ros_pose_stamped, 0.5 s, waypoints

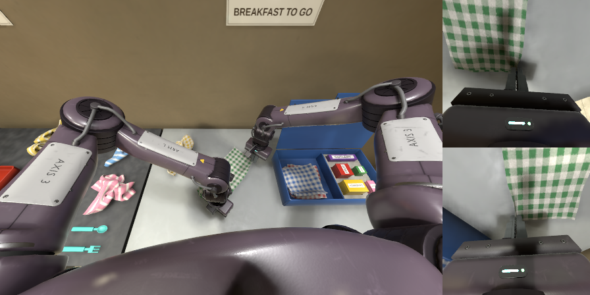R 492 -231 21, 0 1 -100, 72 69 0, 2. L 287 -20 22, 0 0 -100, -72 -69 0, 2. Base. Head -8 54. Camera 129 -12 668, 58 -8 -81, -14 -99 0
right_pose: {position: {x: 0.4921, y: -0.2313, z: 0.0210}, orientation: {x: -0.392, y: -0.920, z: -0.003, w: 0.001}}
right_gripper: {position: 0.0022}
left_pose: {position: {x: 0.2867, y: -0.0204, z: 0.0217}, orientation: {x: 0.920, y: -0.392, z: -0.001, w: 0.001}}
left_gripper: {position: 0.0020}
base: {forward: 0.0000, left: 0.0000, turn_left: 0.000}
head: {pan: -0.140, tilt: 0.941}

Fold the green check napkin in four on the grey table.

right_pose: {position: {x: 0.4921, y: -0.2312, z: 0.0209}, orientation: {x: -0.392, y: -0.920, z: -0.003, w: 0.000}}
right_gripper: {position: 0.0162}
left_pose: {position: {x: 0.2865, y: -0.0210, z: 0.0221}, orientation: {x: 0.920, y: -0.392, z: -0.001, w: 0.002}}
left_gripper: {position: 0.0160}
